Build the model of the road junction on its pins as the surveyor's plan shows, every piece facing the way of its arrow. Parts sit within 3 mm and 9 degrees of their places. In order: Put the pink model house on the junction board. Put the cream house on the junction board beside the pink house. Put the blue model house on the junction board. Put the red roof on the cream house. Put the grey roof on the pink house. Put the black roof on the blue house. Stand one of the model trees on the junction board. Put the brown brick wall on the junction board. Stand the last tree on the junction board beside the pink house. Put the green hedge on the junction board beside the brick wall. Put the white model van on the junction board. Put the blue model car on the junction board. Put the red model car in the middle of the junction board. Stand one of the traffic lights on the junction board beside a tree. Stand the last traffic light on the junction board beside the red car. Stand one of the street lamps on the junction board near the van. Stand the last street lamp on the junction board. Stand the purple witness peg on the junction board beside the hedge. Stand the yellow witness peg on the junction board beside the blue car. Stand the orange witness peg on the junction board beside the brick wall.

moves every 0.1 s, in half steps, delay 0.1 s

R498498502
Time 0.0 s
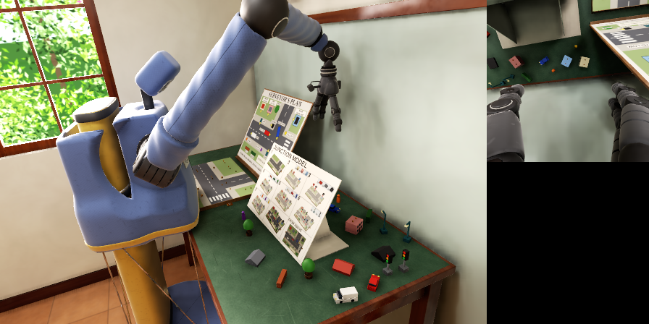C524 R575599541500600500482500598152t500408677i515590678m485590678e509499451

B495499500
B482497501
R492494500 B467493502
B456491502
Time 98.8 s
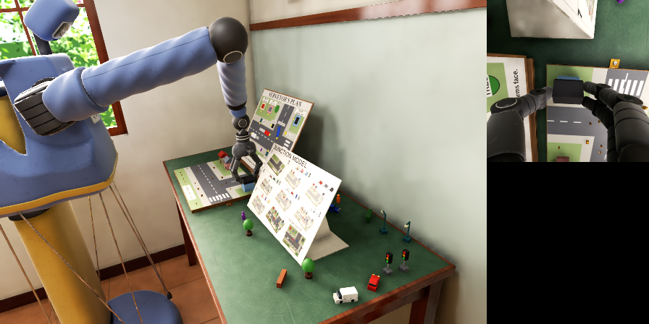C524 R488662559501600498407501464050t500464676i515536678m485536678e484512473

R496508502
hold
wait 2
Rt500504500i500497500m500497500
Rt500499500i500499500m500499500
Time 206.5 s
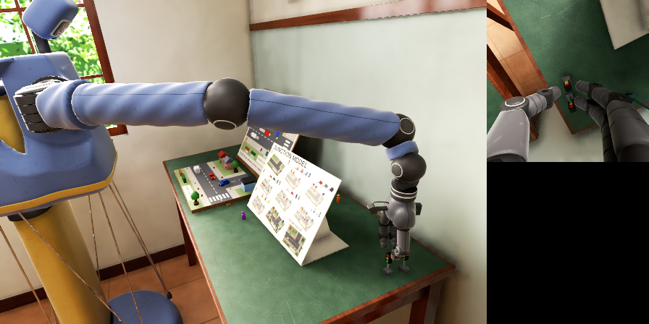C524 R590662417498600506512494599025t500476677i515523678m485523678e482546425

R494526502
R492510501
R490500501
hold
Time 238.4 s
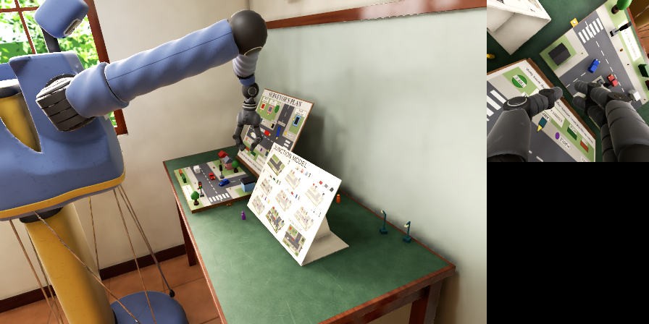C524 R497631575486599499407487534019t500479677i515520678m485520678e498508474

R608478438500514502500
R608480440500514502500
R608484438500512500500e500500471
R605488435500510500500e498498477
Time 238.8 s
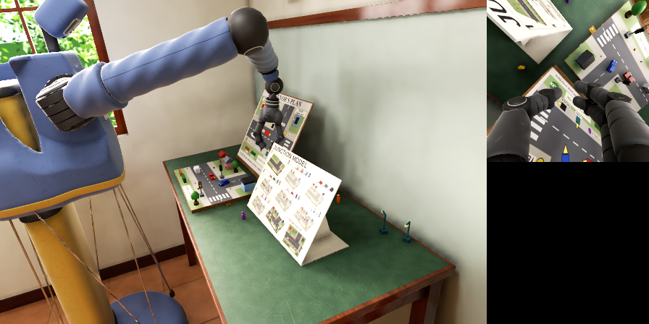C524 R517628564483599501411484542019t500479677i515520678m485520678e498508466

R602490431500510500500
R599496424500508498500
R592502418500506498500
R589508414503504496500
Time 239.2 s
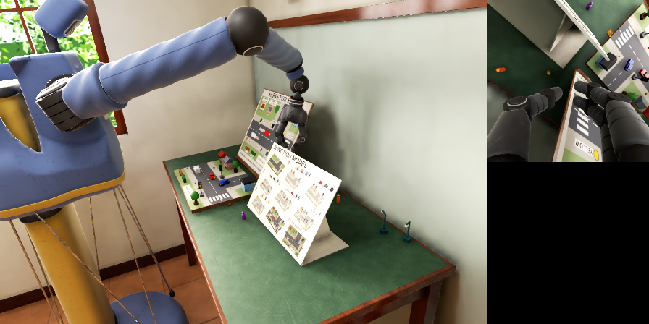C524 R539626549482598502414483548019t500479677i515520678m485520678e497508459

R585512411503504496500e502514472
R583516409503502496500e501514476
R581516410503502496500
R580520408503502496500
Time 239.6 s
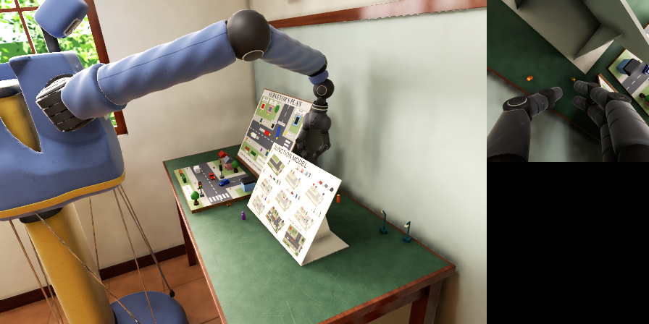C524 R558629530483598505415482550019t500479677i515520678m485520678e497510452

R580522404503504495500
R578524403
R576526405501504494500e506532499
R576526407504504493500
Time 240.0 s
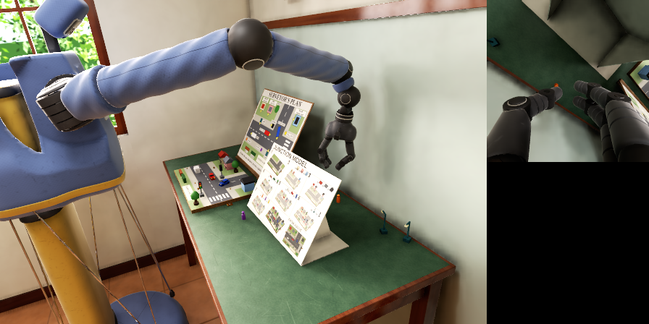C524 R575635510484598508416482551019t500479677i515520678m485520678e498516447

R574530405504504493500e510556500
R572534402504504493500e513568509
R569538408504504493500e513568519
R564542415504502491500e512580521
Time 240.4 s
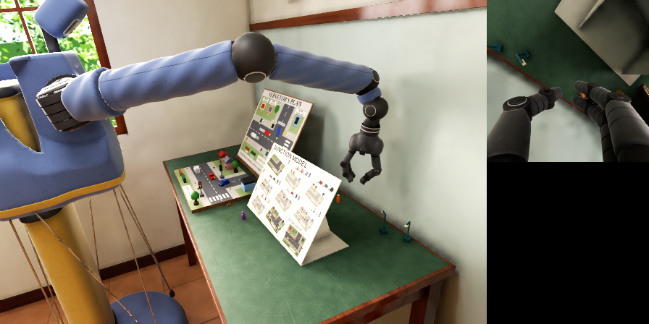C524 R592641490488599511417483553019t500479677i515520678m485520678e499524446

R552544433e512584533
R539542447502502492500e512578543
R527534469e509566545
R516520483
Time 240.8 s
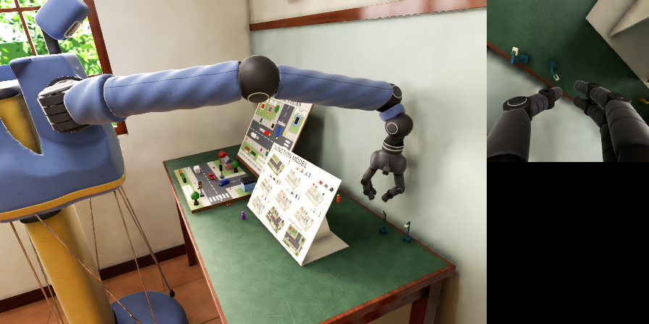C524 R604651474492599514417485554019t500479677i515520678m485520678e501538450

R501516494
hold
hold
R491500502
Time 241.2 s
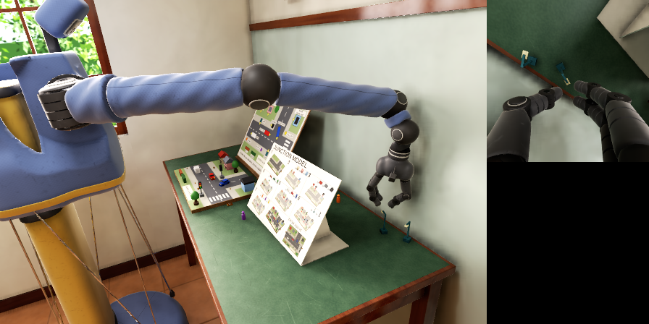C524 R607654471493599514417486554019t500479677i515520678m485520678e502542453

R490514500
R490530498
R490538498
R492536500
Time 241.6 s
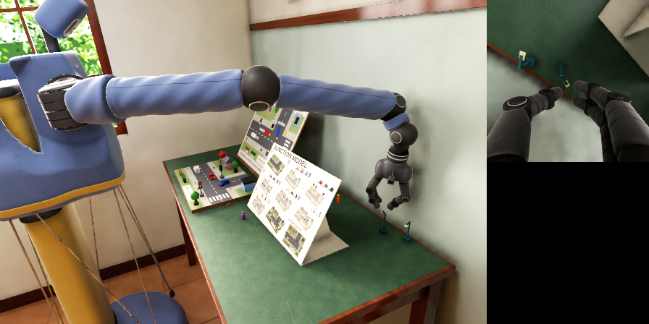C524 R607658471493599514417487554019t500479677i515520678m485520678e502544453

R492520500500500498500
hold
hold
Rt500504500i500496500m500497500
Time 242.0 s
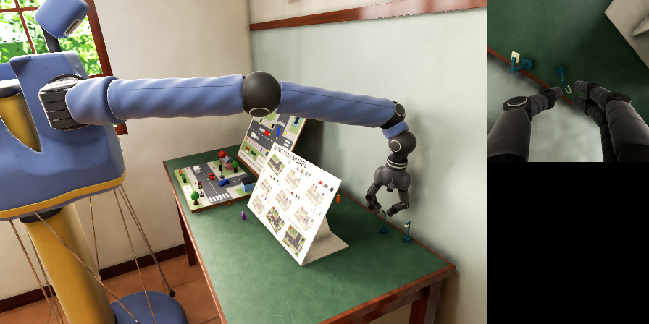C524 R607663471494599514417487554019t500479677i515520678m485520678e502547452

Rt500505500i500495500m500496500
Rt500505500i500495500
Rt500505500i500495500m500496500
Rt500505500i500495500m500496500
